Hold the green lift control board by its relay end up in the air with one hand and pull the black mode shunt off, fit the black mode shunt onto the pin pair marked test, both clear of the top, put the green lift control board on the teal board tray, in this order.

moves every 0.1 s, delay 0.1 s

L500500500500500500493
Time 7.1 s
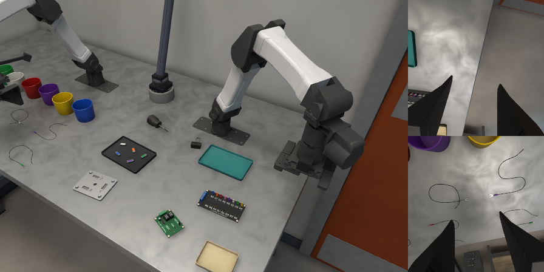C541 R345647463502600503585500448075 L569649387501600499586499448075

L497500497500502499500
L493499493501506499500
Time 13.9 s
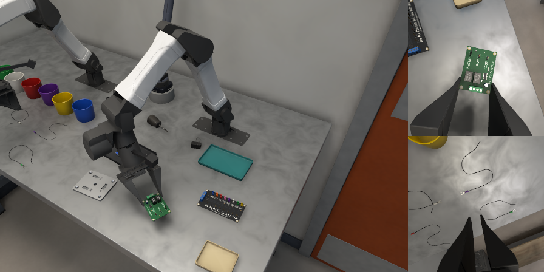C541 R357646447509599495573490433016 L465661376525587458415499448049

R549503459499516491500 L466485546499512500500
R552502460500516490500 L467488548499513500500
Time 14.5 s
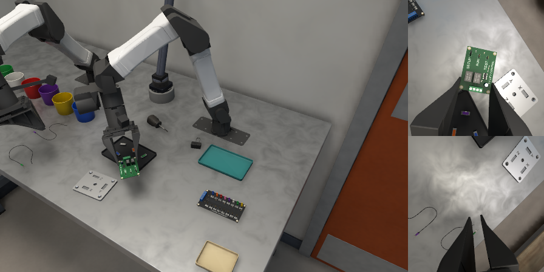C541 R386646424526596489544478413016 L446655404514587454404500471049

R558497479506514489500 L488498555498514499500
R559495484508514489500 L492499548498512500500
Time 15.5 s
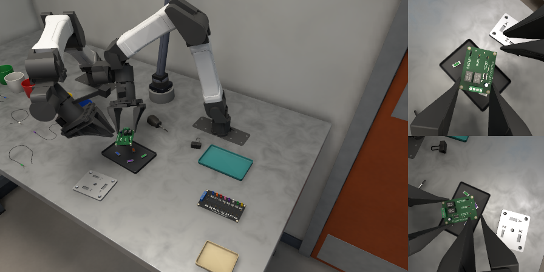C541 R436645418550587499503497400016 L441656434503586450400501496049

R503497503
hold
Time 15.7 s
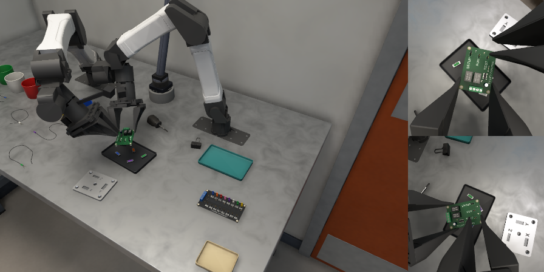C541 R438645419550587501502499400016 L441656434503586450400501496049

hold
R505500501500500499500
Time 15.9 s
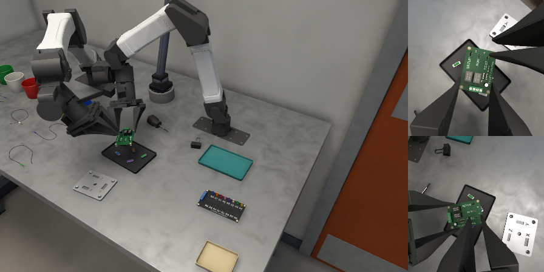C541 R438645420550587501503499400016 L441656434503586450400501496049

R512502502500499498500
R516506502
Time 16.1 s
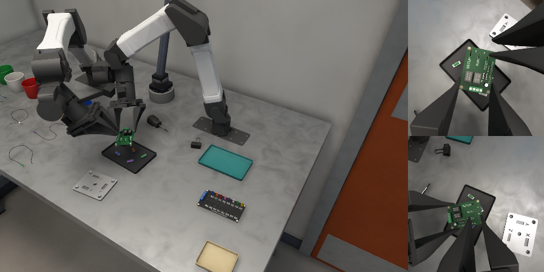C541 R439645420550586501503499400016 L441656434503586450400501496049

R517509502499499498500
R512511502
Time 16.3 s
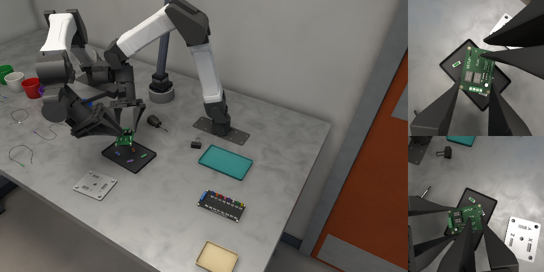C541 R442647420551586501503499400016 L441656434503586450400501496049

R506511501
R503507501
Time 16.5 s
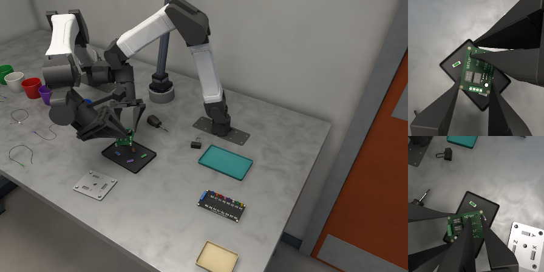C541 R444649421552585501504499400016 L441656434503586450400501496049

R502504501
hold
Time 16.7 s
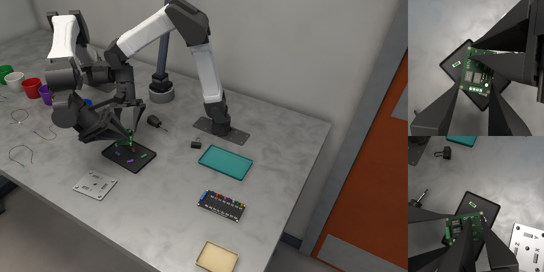C541 R445651420552585501504499400016 L441656434503586450400501496049

hold
hold
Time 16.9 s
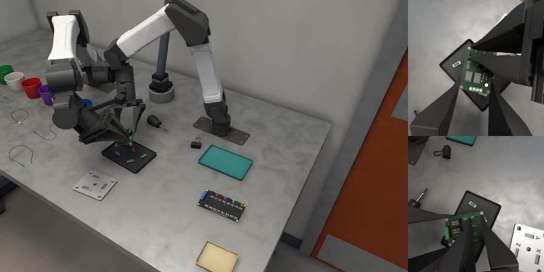C541 R445652421552585501504499400016 L441656434503586450400501496049

R502498501500500500484
hold
hold
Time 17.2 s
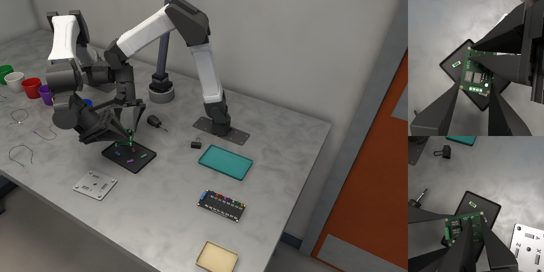C541 R445652421552585501504499400006 L441656434503587450400501496049

hold
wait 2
R501492501
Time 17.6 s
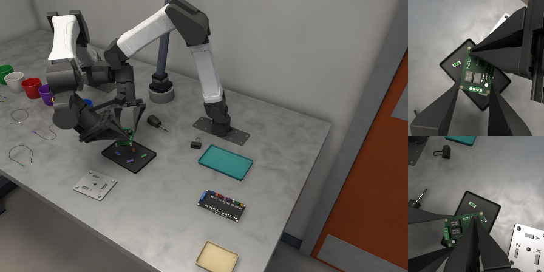C541 R445652421552585501504499400004 L441656434503587450400501496049

R500487501
R501484502500499499500 L501499500
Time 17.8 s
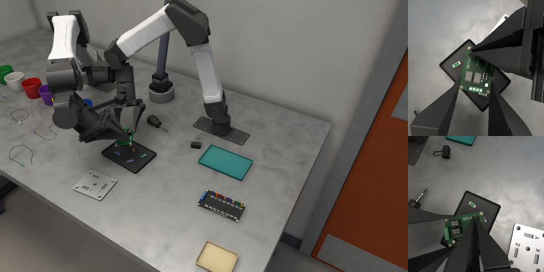C541 R444652420552586501503499400004 L441655434502586449400501496049

R503482503
R503481503
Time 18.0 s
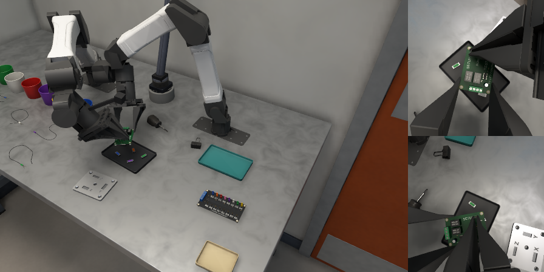C541 R444651420551586501504499400004 L441655434502585448400500497049

R501480502
R503482503
